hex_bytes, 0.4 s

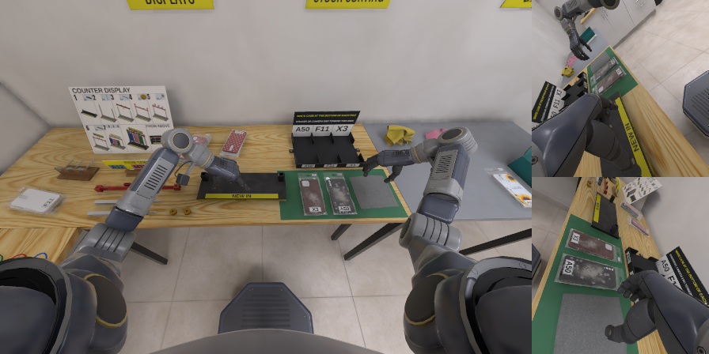R 428 554 418, -1 100 0, -90 -1 44, 59, tips 15 10 125, 21 85 126, 4 84 125, -13 84 122, -28 85 109. L -125 534 352, 0 100 0, -100 0 0, 72, tips 15 12 123, 16 -106 124, 6 -43 74, -10 -40 66, -21 -39 60. Base. Head 0 53. Camera 655, 0 80 60, 100 0 0

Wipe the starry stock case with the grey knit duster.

6836147EF8067F8A6D6797FF8198008007E88008008008008008008008008008008007FC7FF8008008003F7800800800800800800800800800800800800800800800800800800800800
